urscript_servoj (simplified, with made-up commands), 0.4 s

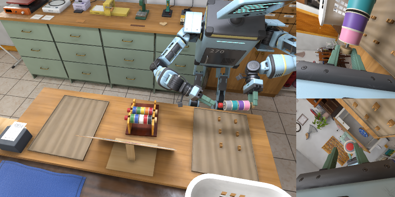R joints 78 35 -32 88 -76 61 74, 620 -129 216, 28 91 -29, -57 -9 -82, 44. L joints 130 29 -107 121 -154 83 20, 587 87 206, 91 -2 -41, -41 -10 -91, 30. Torso joints 389. Base. Camera 1321 -346 955, -68 -10 -73, -15 99 0
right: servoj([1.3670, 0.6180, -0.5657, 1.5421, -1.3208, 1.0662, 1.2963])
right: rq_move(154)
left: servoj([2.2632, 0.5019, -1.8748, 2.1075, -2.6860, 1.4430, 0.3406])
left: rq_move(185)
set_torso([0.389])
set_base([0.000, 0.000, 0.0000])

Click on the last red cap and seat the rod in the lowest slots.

right: servoj([1.4155, 0.6967, -0.4824, 1.3528, -1.1803, 1.2443, 1.1289])
right: rq_move(112)
left: servoj([2.2725, 0.3173, -1.8284, 2.0222, -2.6045, 1.4820, 0.3680])
left: rq_move(205)
set_torso([0.384])
